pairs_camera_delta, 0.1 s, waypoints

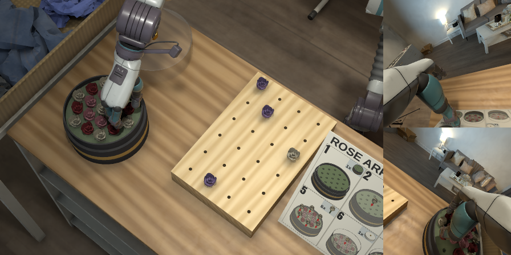R -159 -36 1475, 2 46 89, -56 74 -37, 28, tips 22 24 153, 22 91 155, 9 54 86. L 416 258 1144, 3 45 89, 30 -85 43, 119, tips 21 13 152, 30 -130 154, 6 -130 154. Camera 1441, -3 -45 -89

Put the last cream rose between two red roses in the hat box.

R: position x=+60 y=+5 z=-18 rotation rx=+0.1 ry=-0.3 rz=-0.3 thumb thumb_x=+0 thumb_y=-1 thumb_z=+0 index index_x=+0 index_y=+1 index_z=+0 middle middle_x=-1 middle_y=+1 middle_z=+6 | L: position x=+1 y=+0 z=+0
